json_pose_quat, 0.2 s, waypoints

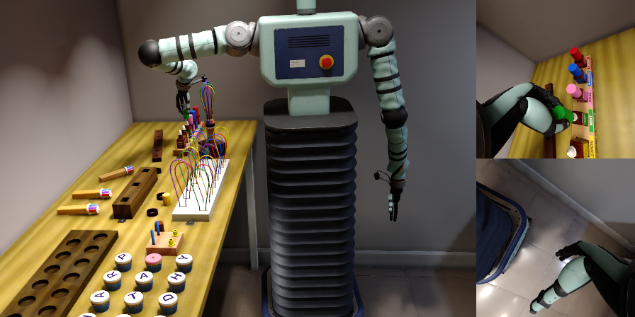R 56 -335 555, -67 24 -70, 64 -27 -72, 81, tips 13 -10 103, 18 89 104, 3 90 105. L 280 492 962, -15 -12 -98, -76 -63 19, 19, tips 14 -23 104, 20 -55 106, 5 -53 105. Base. Camera -1832 150 1588, 93 6 -37, 4 -100 -6
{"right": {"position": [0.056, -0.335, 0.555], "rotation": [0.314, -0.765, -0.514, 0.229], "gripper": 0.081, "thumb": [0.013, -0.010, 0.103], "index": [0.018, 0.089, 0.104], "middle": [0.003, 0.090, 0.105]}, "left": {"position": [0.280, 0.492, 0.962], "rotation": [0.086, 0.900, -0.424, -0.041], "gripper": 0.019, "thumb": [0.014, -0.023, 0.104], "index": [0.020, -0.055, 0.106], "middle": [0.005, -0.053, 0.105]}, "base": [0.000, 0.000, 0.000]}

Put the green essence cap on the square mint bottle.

{"right": {"position": [0.055, -0.335, 0.555], "rotation": [0.313, -0.765, -0.515, 0.228]}, "left": {"position": [0.279, 0.492, 0.960], "rotation": [0.090, 0.900, -0.424, -0.043], "gripper": 0.004, "thumb": [0.015, -0.034, 0.101], "index": [0.019, -0.046, 0.103], "middle": [0.006, -0.049, 0.103]}}
